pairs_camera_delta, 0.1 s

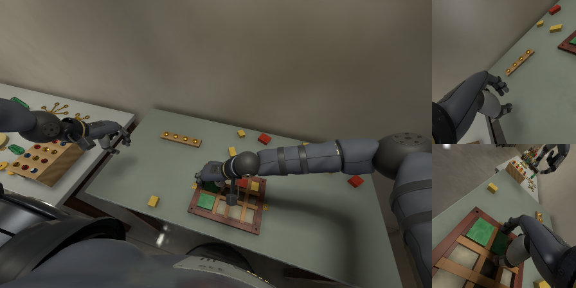R -19 158 630, -1 59 81, -96 -24 16, 63, tips 14 7 125, 24 85 125, 6 85 125, -10 41 60, -22 40 55. L -333 10 583, 0 60 80, -44 72 -54, 25, tips 15 -27 125, 24 -67 125, 6 -67 125, -10 -40 66, -21 -39 60. Base. Camera 634, 0 -60 -80

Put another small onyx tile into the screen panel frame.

R: position x=+0 y=+0 z=+0 grip=-2 thumb thumb_x=+1 thumb_y=+1 thumb_z=+0 index index_x=+0 index_y=+0 index_z=+0 middle middle_x=+0 middle_y=+0 middle_z=+0 ring ring_x=+0 ring_y=+0 ring_z=+4 little little_x=+0 little_y=+0 little_z=+3 | L: position x=+0 y=+0 z=+0 thumb thumb_x=+0 thumb_y=+0 thumb_z=+0 index index_x=+0 index_y=-1 index_z=+0 middle middle_x=+0 middle_y=+0 middle_z=+0 ring ring_x=+0 ring_y=+0 ring_z=+0 little little_x=+0 little_y=+0 little_z=+0 | base forward=+0 left=+0 turn_left=+0.0
